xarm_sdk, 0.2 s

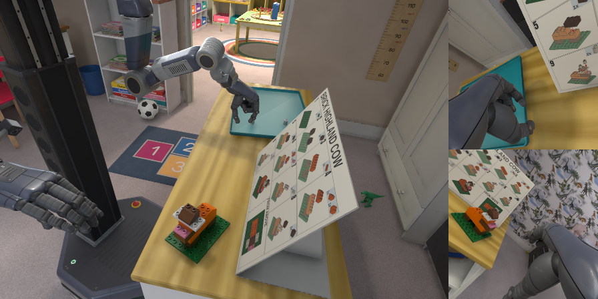R 346 -277 927, 43 8 -90, 85 30 44, 96, tips 15 -12 123, 21 106 124, 4 106 125, -13 107 122, -28 104 102. L 431 277 884, 1 0 -100, -78 -63 -1, 15, tips 15 -25 124, 15 -68 125, 6 -43 75, -10 -40 66, -22 -39 59. Base. Camera 700 -406 1311, -35 71 -61, 88 48 6
right.set_servo_cartesian([345.7, -276.9, 926.9, 154.1, 3.7, 108.0])
right.set_gripper_position(850)
right.move_thumb(15.0, -12.0, 123.1)
right.move_index(21.1, 105.7, 124.2)
right.move_middle(4.0, 106.3, 125.3)
right.move_ring(-12.5, 106.7, 121.6)
right.move_little(-28.2, 104.4, 102.2)
left.set_servo_cartesian([430.5, 277.0, 884.3, -179.7, -0.4, -50.9])
left.set_gripper_position(134)
left.move_thumb(14.6, -25.3, 124.0)
left.move_index(15.4, -67.7, 125.0)
left.move_middle(6.1, -43.3, 74.6)
left.move_ring(-10.0, -40.3, 66.0)
left.move_little(-21.5, -39.0, 59.4)
base.move(0.0, 0.0, 0.0)

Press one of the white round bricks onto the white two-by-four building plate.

right.set_servo_cartesian([345.7, -277.2, 926.8, 154.2, 3.7, 107.9])
right.move_index(21.1, 105.6, 124.3)
right.move_ring(-12.6, 106.7, 121.6)
left.set_servo_cartesian([422.2, 330.7, 876.0, -179.7, -0.3, -45.4])
left.set_gripper_position(136)
left.move_thumb(14.7, -25.1, 124.1)
left.move_index(15.2, -68.0, 125.0)
left.move_middle(6.0, -43.2, 74.6)
left.move_ring(-10.0, -40.4, 66.2)
left.move_little(-21.3, -39.0, 59.2)
